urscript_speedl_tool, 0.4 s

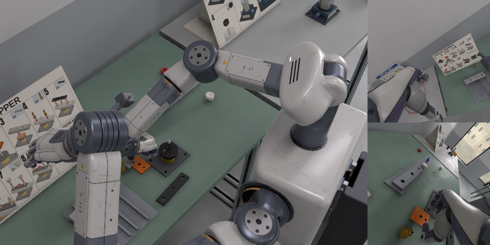R -56 1387 1017, 1 100 0, 61 0 79, 32, tips 16 14 108, 16 79 109, 6 44 74, -10 40 66, -22 39 60. L -177 887 619, 0 100 0, 87 0 -49, 96, tips 15 12 123, 21 -106 124, 4 -106 125, -13 -107 122, -28 -104 102. Base. Camera 1435, 5 76 64, 100 -6 0

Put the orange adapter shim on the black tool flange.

speedl(in_tool([-0.004, -0.003, 0.029, 0.00, 0.02, 0.08]), a=5) # right
rq_move(170) # right
set_thumb([0.000, 0.000, 0.000]) # right
set_index([0.000, 0.000, 0.000]) # right
set_middle([0.000, 0.000, 0.000]) # right
set_ring([0.000, 0.000, 0.000]) # right
set_little([0.000, 0.000, 0.000]) # right
speedl(in_tool([0.000, 0.000, 0.000, 0.00, 0.00, 0.00]), a=5) # left
rq_move(0) # left
set_thumb([0.000, 0.000, 0.000]) # left
set_index([0.000, 0.000, 0.000]) # left
set_middle([0.000, 0.000, 0.000]) # left
set_ring([0.000, 0.000, 0.000]) # left
set_little([0.000, 0.000, 0.000]) # left
set_base([0.000, 0.000, 0.000])
